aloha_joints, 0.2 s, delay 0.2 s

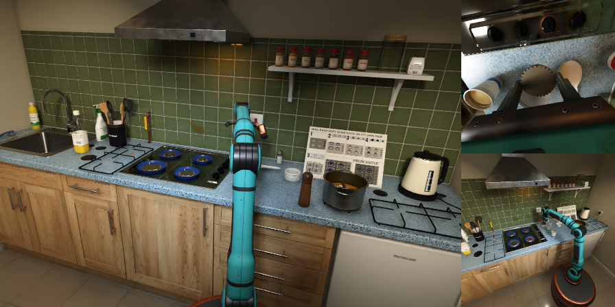R joints -36 8 80 0 92 102, 611 390 153, 0 -1 -100, 92 39 0, 66. Base. Camera -705 -473 720, 76 54 -36, 59 -81 3
[-0.620, 0.138, 1.394, -0.008, 1.613, 1.788, 0.60, 0.000, 0.000, 0.000]

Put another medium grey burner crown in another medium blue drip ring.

[-0.828, 0.217, 1.296, 0.002, 1.632, 1.942, 0.51, 0.000, 0.000, 0.000]
